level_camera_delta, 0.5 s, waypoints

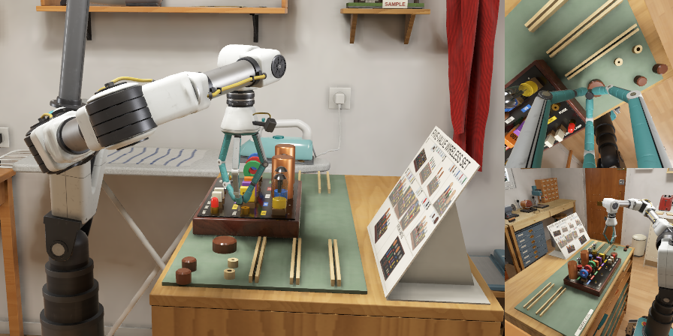R -22 397 1396, 1 100 0, -94 1 -34, 10, tips 0 -9 200, 10 7 198, -10 7 198. Base. Camera 527, 0 23 97, 100 -1 0

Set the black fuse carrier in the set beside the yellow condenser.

R510504612502471499512t500524490i474484488m526482486 B500499500
